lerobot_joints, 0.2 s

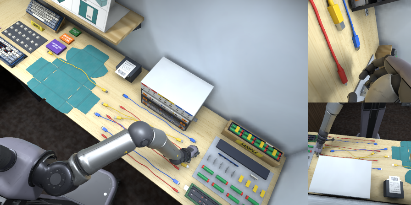R joints 104 36 -30 81 -26 27 0, 402 -589 29, -12 -46 -88, 97 -25 0, 18, tips 14 18 90, 14 59 92, 5 37 62, -9 34 56. Torso joints 833. Base. Camera 81 -431 1130, 44 12 -89, 36 -93 5
{"j1.pos": 104.3, "j2.pos": 35.9, "j3.pos": -30.2, "j4.pos": 81.0, "j5.pos": -25.7, "j6.pos": 27.0, "j7.pos": 0.2, "grip.pos": 22, "thumb_x.pos": 14.1, "thumb_y.pos": 17.7, "thumb_z.pos": 90.4, "index_x.pos": 14.0, "index_y.pos": 58.7, "index_z.pos": 91.6, "middle_x.pos": 4.8, "middle_y.pos": 36.9, "middle_z.pos": 62.4, "ring_x.pos": -8.6, "ring_y.pos": 34.1, "ring_z.pos": 55.7, "t1.pos": 833.4, "forward.pos": 0.0, "left.pos": 0.0, "turn_left.pos": 0.0}

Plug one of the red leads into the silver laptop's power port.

{"j1.pos": 103.8, "j2.pos": 36.0, "j3.pos": -29.9, "j4.pos": 80.6, "j5.pos": -25.6, "j6.pos": 27.0, "j7.pos": 0.2, "grip.pos": 20, "thumb_x.pos": 14.1, "thumb_y.pos": 19.0, "thumb_z.pos": 90.3, "index_x.pos": 13.7, "index_y.pos": 56.8, "index_z.pos": 91.4, "middle_x.pos": 4.8, "middle_y.pos": 36.4, "middle_z.pos": 63.2, "ring_x.pos": -8.3, "ring_y.pos": 33.7, "ring_z.pos": 56.0, "t1.pos": 833.4, "forward.pos": 0.0, "left.pos": 0.0, "turn_left.pos": 0.0}
